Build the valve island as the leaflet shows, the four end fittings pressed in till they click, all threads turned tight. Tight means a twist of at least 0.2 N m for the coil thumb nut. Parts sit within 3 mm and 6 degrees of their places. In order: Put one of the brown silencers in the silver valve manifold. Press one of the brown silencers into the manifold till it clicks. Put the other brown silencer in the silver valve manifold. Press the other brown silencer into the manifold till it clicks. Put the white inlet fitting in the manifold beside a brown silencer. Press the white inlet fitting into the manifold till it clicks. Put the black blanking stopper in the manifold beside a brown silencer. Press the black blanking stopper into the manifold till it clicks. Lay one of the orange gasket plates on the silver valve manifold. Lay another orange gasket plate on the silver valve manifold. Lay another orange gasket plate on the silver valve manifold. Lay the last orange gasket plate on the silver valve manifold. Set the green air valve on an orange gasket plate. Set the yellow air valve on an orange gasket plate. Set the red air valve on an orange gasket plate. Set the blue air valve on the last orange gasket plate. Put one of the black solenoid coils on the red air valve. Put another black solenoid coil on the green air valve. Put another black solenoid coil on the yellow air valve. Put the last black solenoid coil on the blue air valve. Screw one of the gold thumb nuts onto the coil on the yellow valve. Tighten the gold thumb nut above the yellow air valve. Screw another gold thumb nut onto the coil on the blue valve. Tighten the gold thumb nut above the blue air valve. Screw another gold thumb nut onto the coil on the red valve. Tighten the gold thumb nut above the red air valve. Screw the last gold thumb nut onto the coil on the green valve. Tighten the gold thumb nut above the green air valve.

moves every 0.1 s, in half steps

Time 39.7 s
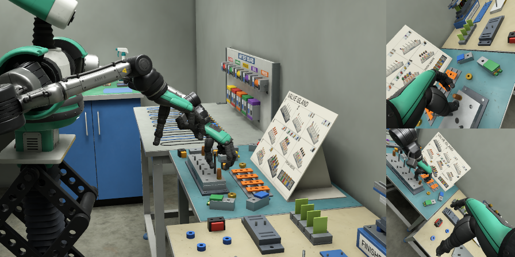C514 R489581547501600500591499542096t515488623i523606624m506606625r490540566l479539560e401548486 L519623613501600500406501535032t516477625i524429625m506430625r490460566l479461560e452563694

L500538500
L502532498
L500520500
hold
hold
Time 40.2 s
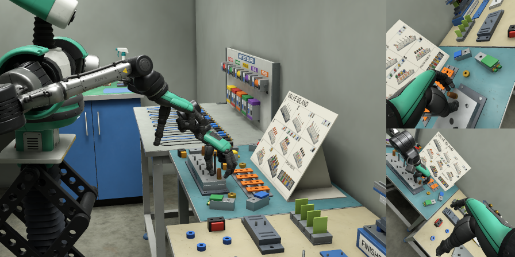C514 R490581547501600500591499542096t515488623i523606624m506606625r490540566l479539560e401547486 L519629613500600500406500535032t516477624i524429625m506430625r490460566l479461560e451565693

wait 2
Lt499496500i500504500m500505500
hold
Lm500505500
Lt500497500i500504500m500505500
Lt500497500m500505500
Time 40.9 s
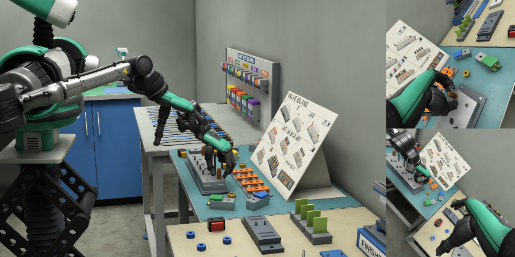C514 R490581547501600500591499542096t515488623i523606624m506606625r490540566l479539560e401547486 L519629613500600500406500535023t515472624i524434625m506436625r490460566l479461560e451565694

Lt500497500i500504500m500505500
Lt500497500i500504500m500505500
Lt500497500i500504500m500505500
Lt500496500i500504500m500505500
Lt500496500i500504500m500505500
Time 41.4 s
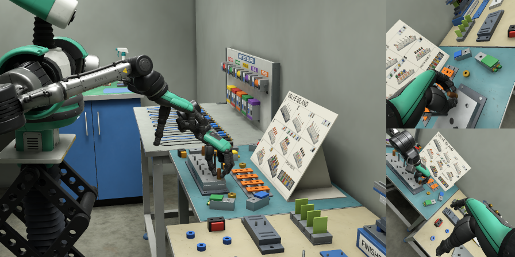C514 R490581547501600500591499542096t515488623i523606624m506606625r490540566l479539560e401547486 L519629613500600500406500535012t515468624i524440625m506443626r490460566l479461560e451565694

Lt500501500i500504500m500500499
Li499504500
Li499504500
hold
Lt500493499i499502499m500503499r500500499l500500499
Lt501489497i499503498m500505498r500500497l501500497
